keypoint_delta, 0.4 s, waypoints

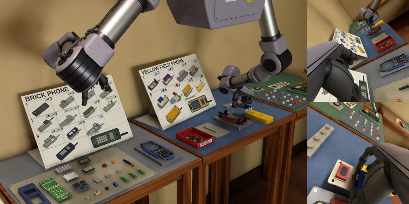R 413 715 1735, -4 100 6, 86 1 51, 28, tips 15 18 109, 24 76 110, 5 45 63, -12 43 56, -28 40 50. L -223 474 1300, 14 99 11, -64 17 -75, 96, tips 15 12 123, 26 -105 124, 5 -106 125, -16 -106 122, -40 -102 103. Base. Camera 767, -1 36 93, 100 3 0

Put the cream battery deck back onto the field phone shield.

R455506448512499508486499492t501506499i500494499m500499501r500499501l500499501 L500500500t500500500m500500500
